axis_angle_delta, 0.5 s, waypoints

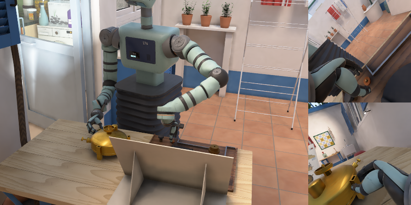R 470 -5 54, 37 86 -36, 92 -40 0, 14, tips 13 25 105, 17 51 105, 4 52 105. L 310 321 41, -1 0 -100, 99 17 -1, 40, tips 13 -13 104, 20 -66 105, 6 -65 105. Base. Camera 1545 878 805, -81 -44 -39, -48 87 3

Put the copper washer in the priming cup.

right position: 0.0 0.0 0.0; rotation: 0.88 -0.12 0.45 0.1; gripper: 0.0; thumb: 0.2 2.2 -0.8; index: -0.1 -1.4 -0.5; middle: 0.0 -0.7 -0.3
left position: 0.0 0.0 -1.4; rotation: 0.21 -0.98 0.03 0.3; thumb: 0.0 0.0 0.0; index: 0.0 0.0 0.0
